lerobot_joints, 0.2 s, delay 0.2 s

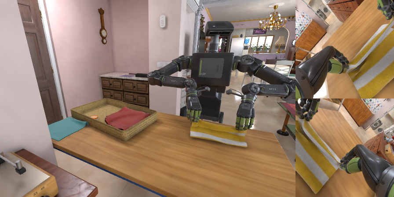R joints 68 32 -87 114 36 -69 62, 445 -22 900, 3 1 -100, 90 44 3, 1, tips 16 36 125, 22 52 126, 5 51 126, -13 47 122, -27 49 109. L joints 39 59 -57 127 33 -71 55, 422 206 894, 2 1 -100, -99 16 -2, 1, tips 14 -39 125, 22 -55 127, 5 -55 127, -12 -47 122, -28 -49 109. Torso joints 447. Base. Camera 1283 94 1295, -84 -44 -31, -46 89 -1
{"right_j1.pos": 68.1, "right_j2.pos": 32.0, "right_j3.pos": -87.4, "right_j4.pos": 114.1, "right_j5.pos": 36.2, "right_j6.pos": -68.8, "right_j7.pos": 62.1, "right_grip.pos": 1, "right_thumb_x.pos": 15.6, "right_thumb_y.pos": 35.6, "right_thumb_z.pos": 125.0, "right_index_x.pos": 22.0, "right_index_y.pos": 51.8, "right_index_z.pos": 126.1, "right_middle_x.pos": 4.6, "right_middle_y.pos": 50.7, "right_middle_z.pos": 126.2, "right_ring_x.pos": -12.6, "right_ring_y.pos": 47.3, "right_ring_z.pos": 121.7, "right_little_x.pos": -27.5, "right_little_y.pos": 49.0, "right_little_z.pos": 109.1, "left_j1.pos": 38.9, "left_j2.pos": 58.6, "left_j3.pos": -56.9, "left_j4.pos": 127.1, "left_j5.pos": 32.6, "left_j6.pos": -71.0, "left_j7.pos": 54.5, "left_grip.pos": 1, "left_thumb_x.pos": 14.4, "left_thumb_y.pos": -39.0, "left_thumb_z.pos": 125.1, "left_index_x.pos": 21.8, "left_index_y.pos": -54.8, "left_index_z.pos": 126.5, "left_middle_x.pos": 4.5, "left_middle_y.pos": -54.8, "left_middle_z.pos": 126.7, "left_ring_x.pos": -12.2, "left_ring_y.pos": -46.9, "left_ring_z.pos": 121.7, "left_little_x.pos": -28.0, "left_little_y.pos": -49.4, "left_little_z.pos": 109.4, "t1.pos": 446.8, "forward.pos": 0.0, "left.pos": 0.0, "turn_left.pos": 0.0}

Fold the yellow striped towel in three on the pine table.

{"right_j1.pos": 68.1, "right_j2.pos": 31.9, "right_j3.pos": -87.4, "right_j4.pos": 113.9, "right_j5.pos": 36.3, "right_j6.pos": -68.7, "right_j7.pos": 62.0, "right_grip.pos": 0, "right_thumb_x.pos": 19.0, "right_thumb_y.pos": 69.6, "right_thumb_z.pos": 109.2, "right_index_x.pos": 18.7, "right_index_y.pos": 31.0, "right_index_z.pos": 116.8, "right_middle_x.pos": 4.9, "right_middle_y.pos": 40.3, "right_middle_z.pos": 120.9, "right_ring_x.pos": -12.6, "right_ring_y.pos": 47.0, "right_ring_z.pos": 121.6, "right_little_x.pos": -27.0, "right_little_y.pos": 49.3, "right_little_z.pos": 109.1, "left_j1.pos": 39.0, "left_j2.pos": 58.5, "left_j3.pos": -56.8, "left_j4.pos": 126.9, "left_j5.pos": 32.8, "left_j6.pos": -71.0, "left_j7.pos": 54.4, "left_grip.pos": 0, "left_thumb_x.pos": 19.1, "left_thumb_y.pos": -73.6, "left_thumb_z.pos": 108.8, "left_index_x.pos": 19.3, "left_index_y.pos": -34.3, "left_index_z.pos": 117.6, "left_middle_x.pos": 5.0, "left_middle_y.pos": -43.0, "left_middle_z.pos": 121.1, "left_ring_x.pos": -12.2, "left_ring_y.pos": -46.8, "left_ring_z.pos": 121.6, "left_little_x.pos": -27.9, "left_little_y.pos": -49.4, "left_little_z.pos": 109.4, "t1.pos": 446.9, "forward.pos": -1.7, "left.pos": -0.8, "turn_left.pos": 0.0}
